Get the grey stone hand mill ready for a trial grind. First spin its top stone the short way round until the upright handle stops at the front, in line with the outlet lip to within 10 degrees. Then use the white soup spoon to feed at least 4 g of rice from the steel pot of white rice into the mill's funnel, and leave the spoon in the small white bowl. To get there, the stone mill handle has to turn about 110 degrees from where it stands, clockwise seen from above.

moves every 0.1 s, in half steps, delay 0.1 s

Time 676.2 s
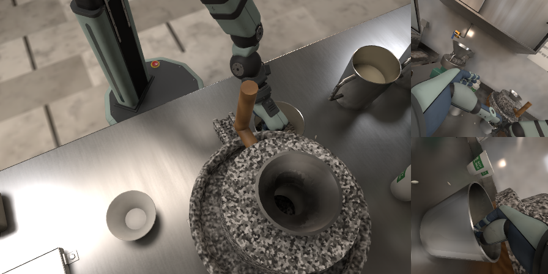C565 R536674335497595470570480432000t513530604i514542605m506537553r492532549e488571372 L568584436452512413412499548081t513510603i518411604m503411605r489410602e521556534

hold
hold
hold
hold
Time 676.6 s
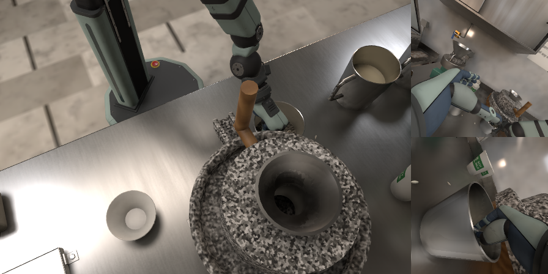C565 R536674335497595470570480432000t513530604i514542605m506537553r492532549e488571372 L568584436452512413412499548081t513510603i518411604m503411605r489410602e521556534

hold
hold
hold
hold
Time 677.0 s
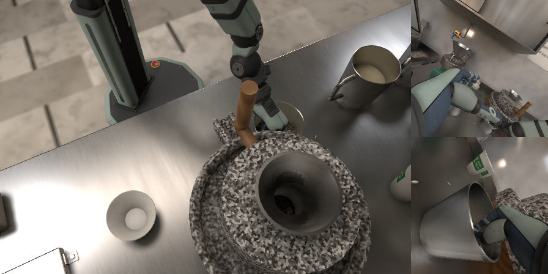C565 R536674335497595470570480432000t513530604i514542605m506537553r492532549e488571372 L568584436452512413412499548081t513510603i518411604m503411605r489410602e521556534

hold
hold
hold
hold
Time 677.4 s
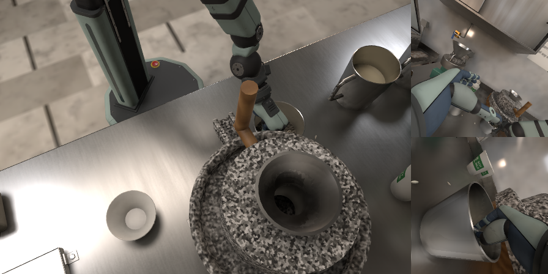C565 R536674335497595470570480432000t513530604i514542605m506537553r492532549e488571372 L568584436452512413412499548081t513510603i518411604m503411605r489410602e521556534

hold
hold
hold
hold
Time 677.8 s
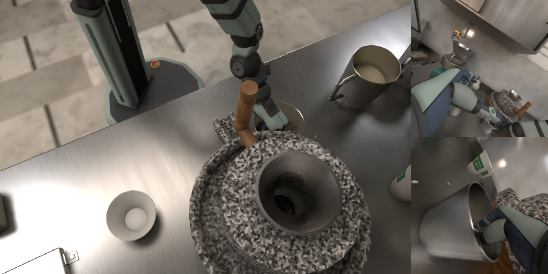C565 R536674335497595470570480432000t513530604i514542605m506537553r492532549e488571372 L568584436452512413412499548081t513510603i518411604m503411605r489410602e521556534

hold
hold
hold
R499496502t501506498i501494498
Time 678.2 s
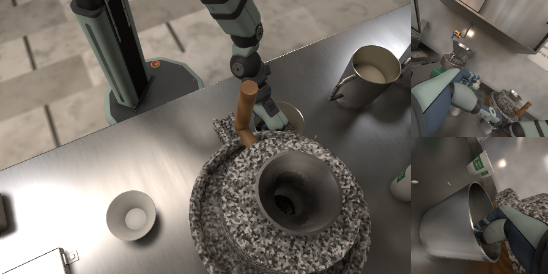C565 R536674335497595470570480432000t513530604i514542605m506537553r492532549e488571372 L568584436452512413412499548081t513510603i518411604m503411605r489410602e521556534

R499494502t500502499i500498499
R499494502t500499500i500501500
hold
Rt501500500i500501500
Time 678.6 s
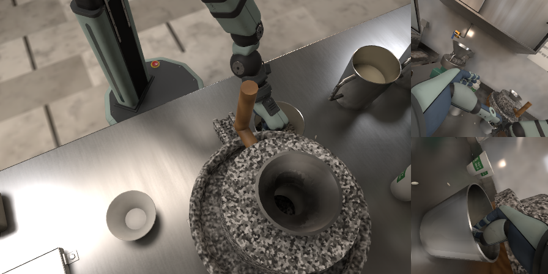C565 R536673336497595470570480432000t512529604i514544605m506537553r492532549e488571372 L568584436452512413412499548081t513510603i518411604m503411605r489410602e521556534

Rt501499500i500501500
Rt501497500i500503500
Rt500495500i499507500m500500502r500500501
Rt500495500i499507500m500500504r500501504
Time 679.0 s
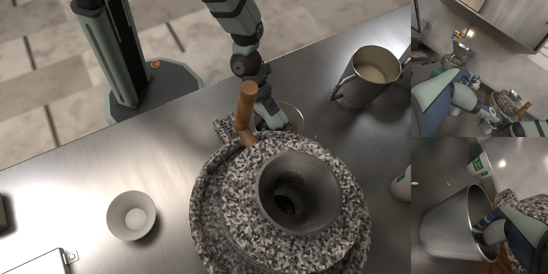C565 R536673336497595470570480432002t513527604i514545605m506537553r492532549e488571372 L568584436452512413412499548081t513510603i518411604m503411605r489410602e521556535

Rt500497500m500499503
Rt499500500m500499506r500501504
Rt500502500m500500504r500501503
Rt500503500
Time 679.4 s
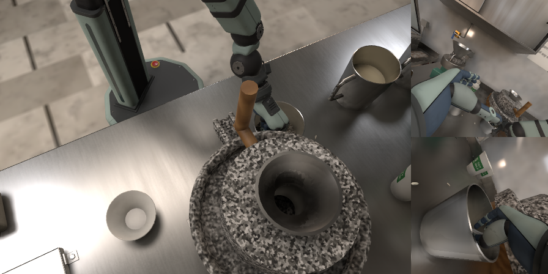C565 R536673336497595470570480432008t513524604i513552605m506536558r492533553e488571372 L568584436452512413412499548081t513510603i518411604m503411605r489410602e521556535

Rm500500502
Rm500500502r500501501
hold
hold
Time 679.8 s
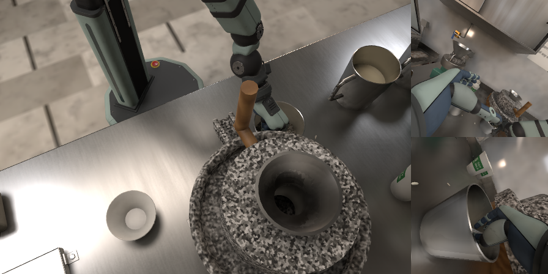C565 R536673336497595470570480432006t513526604i513552605m506537561r492533555e488571372 L568584436452512413412499548081t513510603i518411604m503411605r489410602e521556534

Rm500500501
R496498501
R497494503
hold
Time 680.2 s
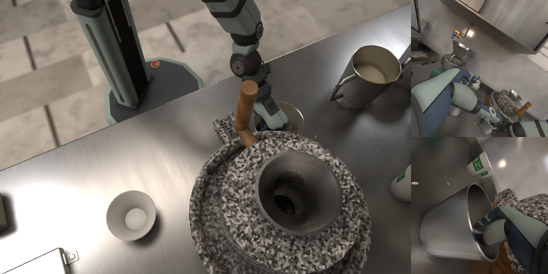C565 R536673336497595470570480432006t513526605i513552605m506537562r492534556e488571372 L568584436452512413412499548081t513510603i518411604m503411605r489410602e521556534

hold
R498498501
hold
hold
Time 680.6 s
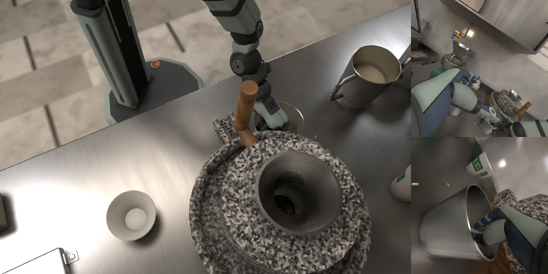C565 R536672336497595470570480432006t513526605i513552605m506537562r492534556e488570372 L568584436452512413412499548081t513510603i518411604m503411605r489410602e521556534

hold
R498498501
Rt500501500i500499500
Rt500505500i501496500
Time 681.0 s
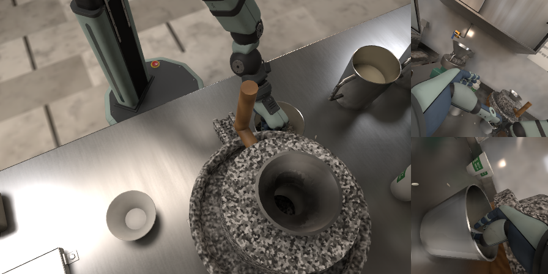C565 R536672336497595470570480432006t513526605i513552605m506537562r492534556e488570372 L568584436452512413412499548081t513510603i518411604m503411605r489410602e521556534

Ri501495500
Rt500505500i501495500
Rt500505500i500495500
Rt500504499i500497499
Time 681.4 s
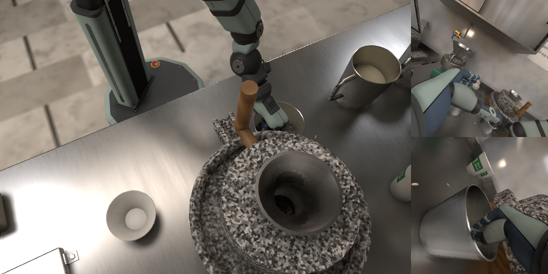C565 R536672336497595470570480432000t513530605i514548606m506537562r492534556e488570372 L568584436452512413412499548081t513510603i518411604m503411605r489410602e521556534

Rt501511495i502489495m500500498r500500498
Rt502519492i503482491m500500497
Rt503521491i504480490r500500497
Rm500500497
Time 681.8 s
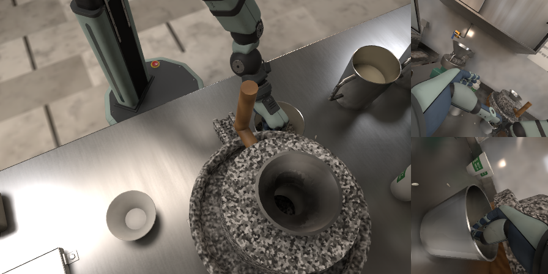C565 R536672336497595470570480432000t513532604i516546605m506537560r492534554e488570372 L568584436452512413412499548081t513510603i518411604m503411605r489410602e521556534

Rm500500497r500500498
Rr500500498
Rm500500497r500500498
hold
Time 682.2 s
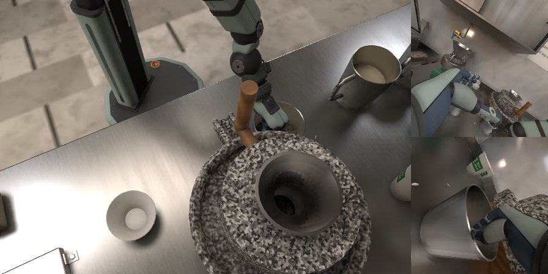C565 R536672336497595470570480432000t513532604i514546605m506537557r492534551e488570372 L568584436452512413412499548081t513510603i518411604m503411605r489410602e521556534

Rm500500497r500500498
hold
hold
Rm500501498r500501498
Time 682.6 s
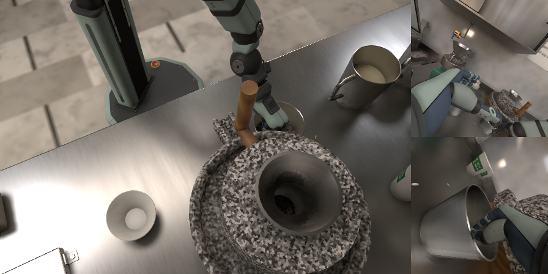C565 R536672336497595470570480432000t513532604i514546605m506537554r492534549e488570372 L568584436452512413412499548081t513510603i518411604m503411605r489410602e521556534

hold
hold
hold
Rr500498501
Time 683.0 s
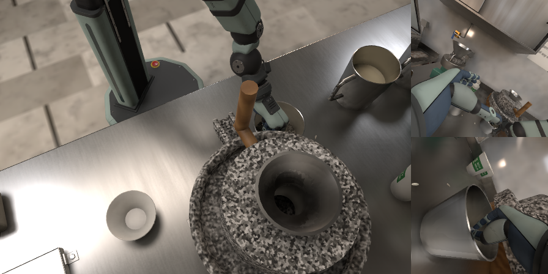C565 R536672336497595470570480432000t513532604i514546605m506538553r492535548e488570372 L568584436452512413412499548081t513510603i518411604m503411605r489410602e521556534

hold
Rr500498501
Rr500498501
hold
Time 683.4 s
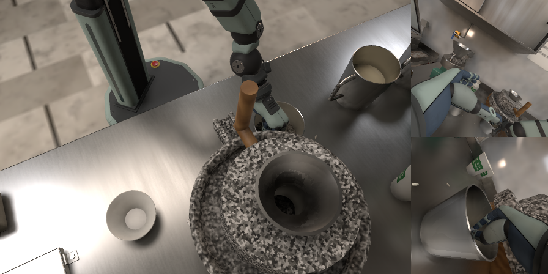C565 R536672336497595470570480432000t513532604i514546605m506538553r492533549e488570372 L568584436452512413412499548081t513510603i518411604m503411605r489410602e521556534

hold
hold
hold
hold
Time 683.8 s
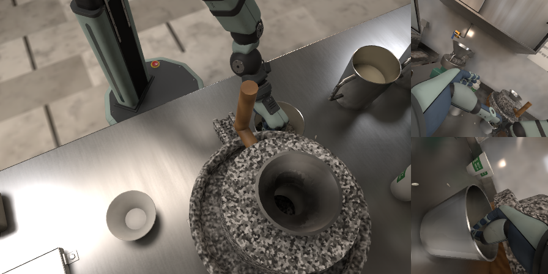C565 R536672336497595470570480432000t513532604i514546605m506538553r492532550e488570372 L568584436452512413412499548081t513510603i518411604m503411605r489410602e521556534

hold
hold
hold
hold
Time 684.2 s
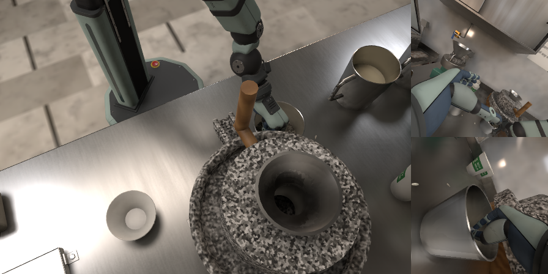C565 R536672336497595470570480432000t513532604i514546605m506538553r492532550e488570372 L568584436452512413412499548081t513510603i518411604m503411605r489410602e521556534

hold
hold
hold
hold
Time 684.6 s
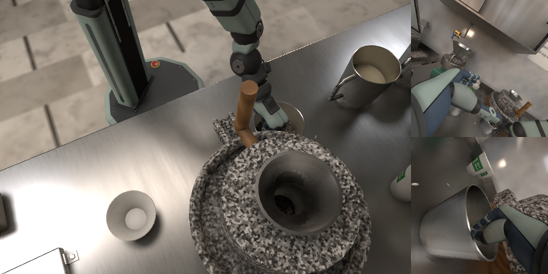C565 R536672336497595470570480432000t513532604i514546605m506538553r492532550e488570372 L568584436452512413412499548081t513510603i518411604m503411605r489410602e521556534

hold
hold
hold
R498498501499500498500
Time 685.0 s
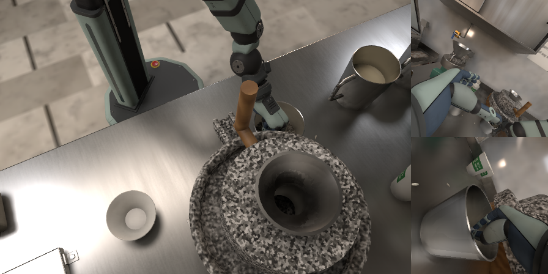C565 R536672336497595470570480432000t513532604i514546605m506538553r492532550e488570372 L568584436452512413412499548081t513510603i518411604m503411605r489410602e521556534

R498500501499502498500
R498502501503504495500
R501504502505504495500
R501504502505504495500
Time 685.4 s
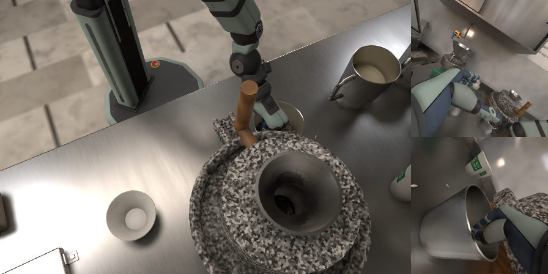C565 R536673336499596471569479430000t512532604i514546605m506538553r492532550e488570372 L568584436452512413412499548081t513510603i518411604m503411605r489410602e521556534

R501504502506506492500
R501504502508508490500
R501502502508506490500
R501500502506504492500
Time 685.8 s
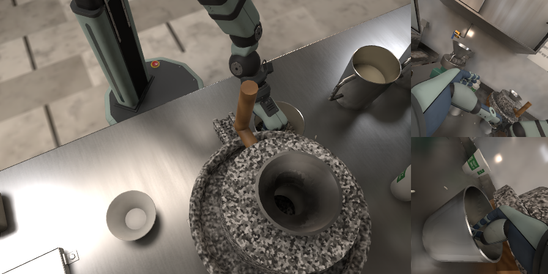C565 R537674336504597476564479426000t511532604i514546605m506538553r492532550e487571370 L567584436452512413412499548081t513510603i518411604m503411605r489410602e521556534

R499500502505502495500
R499500502501502498500
hold
hold
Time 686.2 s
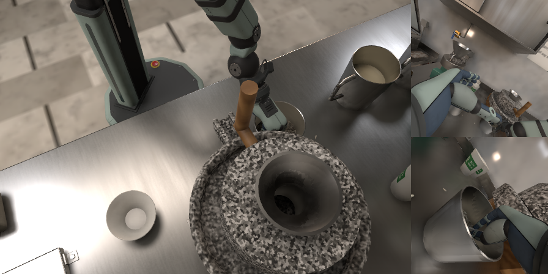C565 R537674337506597478562479424000t511532604i514546605m506538553r492532550e486571369 L567584436452512413412499548081t513510603i518411604m503411605r489410602e521556534

hold
hold
hold
hold
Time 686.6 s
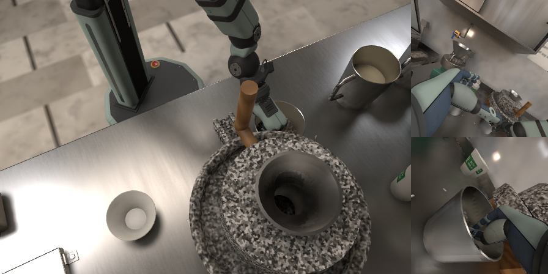C565 R537674337506597478562479424000t511532604i514546605m506538553r492532550e486571369 L568584436452512413412499548081t513510603i518411604m503411605r489410602e521556534

hold
hold
hold
hold
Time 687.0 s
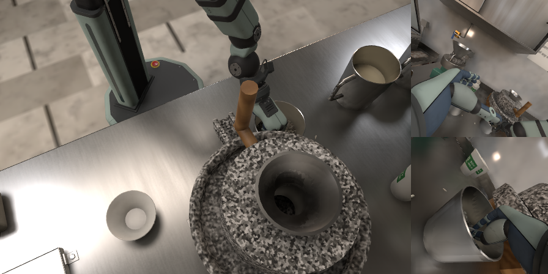C565 R537674337506597478562479424000t511532604i514546605m506538553r492532550e486571369 L568584436452512413412499548081t513510603i518411604m503411605r489410602e521556534

hold
hold
hold
hold
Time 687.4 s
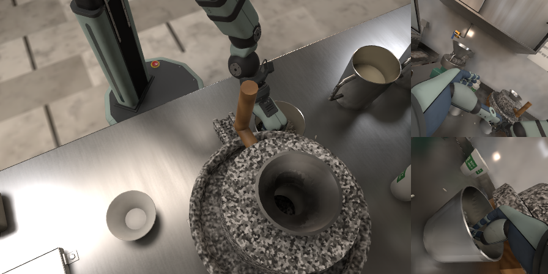C565 R537674337506597478562479424000t511532604i514546605m506538553r492532550e486571369 L568584436452512413412499548081t513510603i518411604m503411605r489410602e521556535

hold
hold
hold
hold
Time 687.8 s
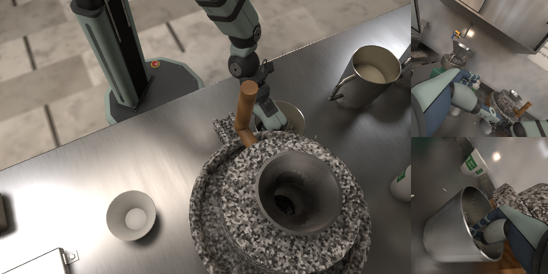C565 R537674337506597478562479424000t511532604i514546605m506538553r492532550e486571369 L568584436452512413412499548081t513510603i518411604m503411605r489410602e521556535

hold
hold
hold
hold
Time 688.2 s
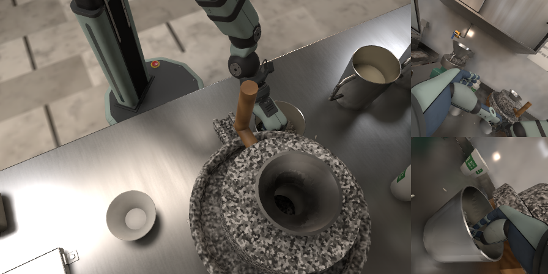C565 R537674337506597478562479424000t511532604i514546605m506538553r492532550e486571369 L568584436452512413412499548081t513510603i518411604m503411605r489410602e521556535

hold
hold
hold
hold
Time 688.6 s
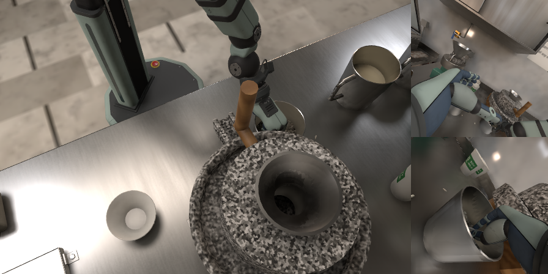C565 R537674337506597478562479424000t511532604i514546605m506538553r492532550e486571369 L568584436452512413412499548081t513510603i518411604m503411605r489410602e521556535

hold
hold
hold
hold
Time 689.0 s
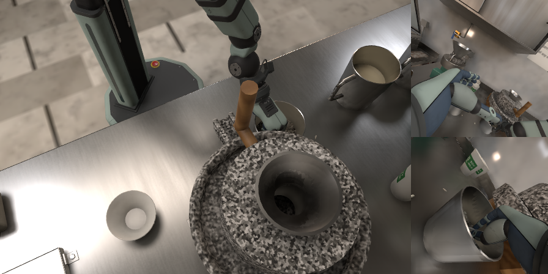C565 R537674337506597478562479424000t511532604i514546605m506538553r492532549e486571369 L568584436452512413412499548081t513510603i518411604m503411605r489410602e521556535

hold
hold
hold
hold
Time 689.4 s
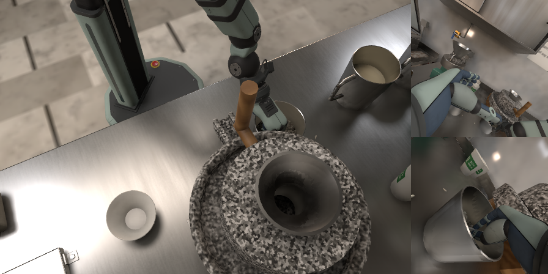C565 R537674337506597478562479424000t511532604i514546605m506538553r492532550e486571369 L568584436452512413412499548081t513510603i518411604m503411605r489410602e521556535

hold
hold
hold
hold
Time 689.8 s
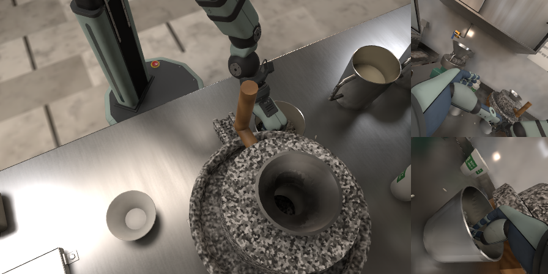C565 R537674337506597478562479424000t511532604i514546605m506538553r492532550e486571369 L568584436452512413412499548081t513510603i518411604m503411605r489410602e521556535

hold
hold
hold
hold
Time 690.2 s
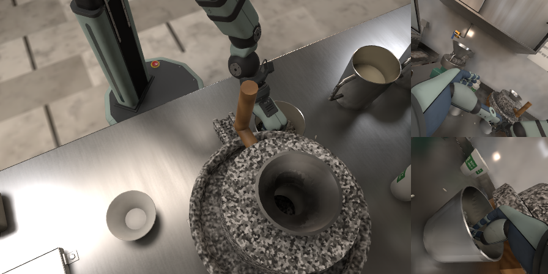C565 R537674337506597478562479424000t511532604i514546605m506538553r492532550e486571369 L568584436452512413412499548081t513510603i518411604m503411605r489410602e521556535

hold
R498498501499500496500
R498496501498500492500
R497494503498506486500
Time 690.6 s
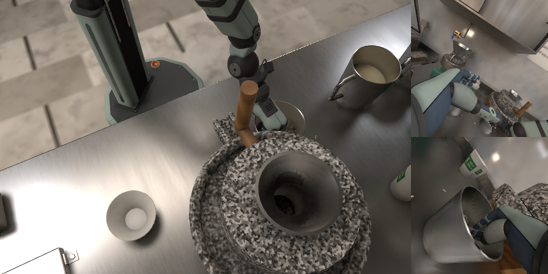C565 R537673337508597477561477424000t511532604i514546605m506538553r492532550e486571369 L568584436452512413412499548081t513510603i518411604m503411605r489410602e521556535

R497490503499514482500
R497486503502518483500
R495484505502518485500
R495484505503516487500
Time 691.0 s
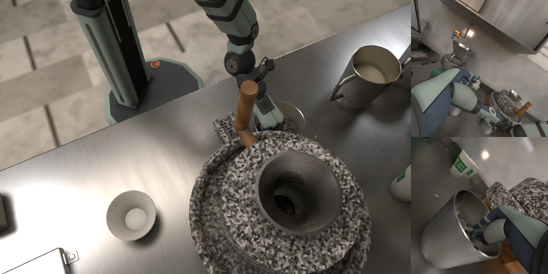C565 R537671337517596476550471418000t511532604i514546605m506538553r492532549e487572369 L568584436452512413412499548081t513510603i518411604m503411605r489410602e521556535

R493484506503514489500
R495484504503512487500
R494484502504510484500
R492484502507508479500i502488495r499500499
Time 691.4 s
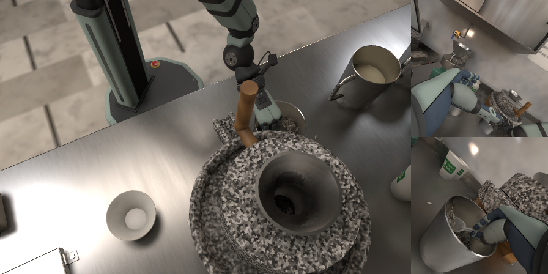C565 R537668338524594476539468413000t510532604i514546605m506538553r492532549e486571369 L568584436452512413412499548081t513510603i518411604m503411605r489410602e521556534

R492486502510508475500i502490496
R492488500510506470500i501493497
R493490498509506471500r501500500
R493494498506504484500
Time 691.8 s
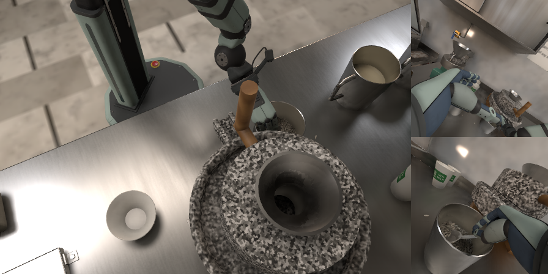C565 R536665339541589481527468409000t511537602i514544604m506538552r491532549e483570365 L567584436452512413412499548081t513510603i518411604m503411605r489410602e521556535

hold
hold
hold
hold
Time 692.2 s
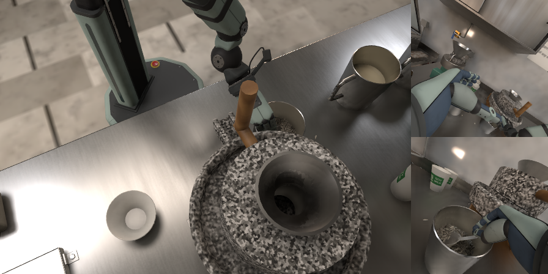C565 R536665338545588482525469408000t511538602i514544604m506538552r492532549e482570364 L568584436452512413412499548081t513510603i518411604m503411605r489410602e521556534

hold
R498498501
hold
hold
hold
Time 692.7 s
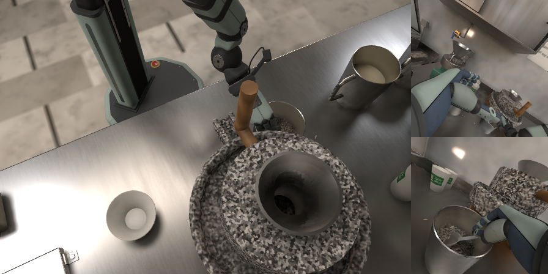C565 R536665338545588482525469408000t511538602i514544604m506538552r492532549e482570364 L568584436452512413412499548081t513510603i518411604m503411605r489410602e521556534

hold
hold
hold
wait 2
R498500501499500502500t503502499i500501500m500499507r500501505
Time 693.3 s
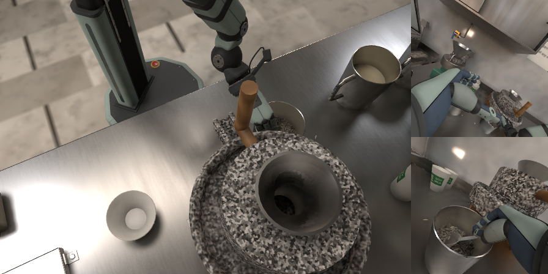C565 R536665338545588482525469408000t511538602i514544604m506538552r492532549e482570364 L568584436452512413412499548081t513510603i518411604m503411605r489410602e521556534

R500500500498498509500t502488502i499509501
R502502501497496519500t502487502i499509502
R504504501495494528500i499507501r500502503
R504506501494492533500t500495501m499500502
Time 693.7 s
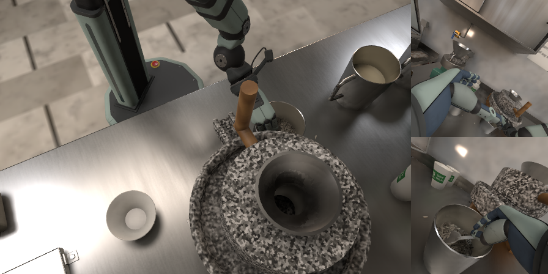C565 R536665338538591482529470409000t512530604i513550605m506537559r492532553e483570365 L568584436452512413412499548081t513510603i518411604m503411605r489410602e521556534

R504506501495492535500
R504506499495492535500
R504508499495492535500m500500502
R504508501496492532500i500501500
